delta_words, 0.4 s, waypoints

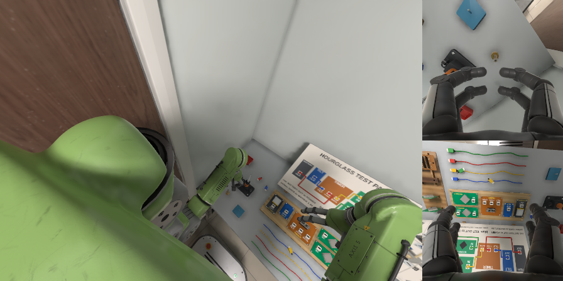R 397 598 85, 0 100 0, -75 0 66, 126, tips 18 -74 147, 18 74 147, -18 74 147, -18 -74 147. L 101 750 325, 0 100 0, -100 0 5, 19, tips 19 18 130, 18 -17 131, -18 -17 131, -18 17 131. Base. Camera 833, 0 77 64, 100 0 0

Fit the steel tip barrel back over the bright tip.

R near 1i500500500m500500500r500500500 L left 8 down 71 near 2 ccw 4 close 1t500499500i500501500m500500500r500499500 B500500500
